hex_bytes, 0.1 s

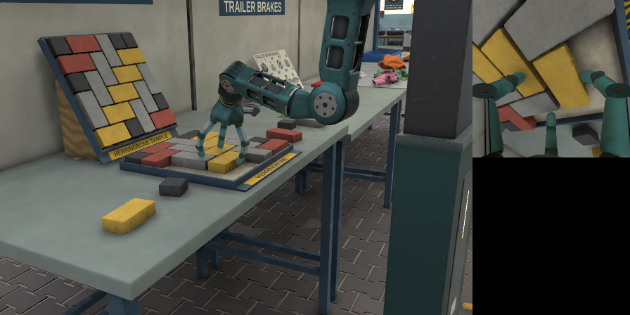R -54 362 1243, -21 97 10, 0 11 -99, 101, tips 0 -57 153, 54 31 152, -49 28 152. Base. Camera 414, -1 29 96, 100 2 0

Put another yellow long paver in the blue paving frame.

80080080080080080057C800800800800800800800800800800800800
